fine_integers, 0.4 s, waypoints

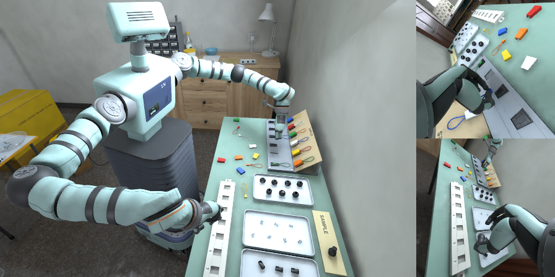R 503 -361 162, 1 0 -100, 50 87 1, 15, tips 14 20 91, 14 59 91, 5 36 62. L 582 208 63, -3 15 -99, -27 95 15, 0, tips 15 -29 91, 16 -46 92, 5 -37 59. Base. Camera 659 -618 688, -37 69 -62, 90 42 -6
50301,-36148,16199,8093,30310,77,1488,1394,2000,9088,1436,5851,9133,503,3645,6213,58228,20753,6321,4263,-30955,-2328,2,1475,-2883,9081,1587,-4621,9172,509,-3670,5911,0,0,0

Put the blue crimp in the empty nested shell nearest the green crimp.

50245,-36084,16234,8089,30308,73,1509,1395,1939,9085,1433,5856,9129,504,3646,6224,58526,20384,4576,4531,-31987,-2749,0,1511,-3018,8914,1648,-4366,9053,503,-3663,5990,7,19,-6
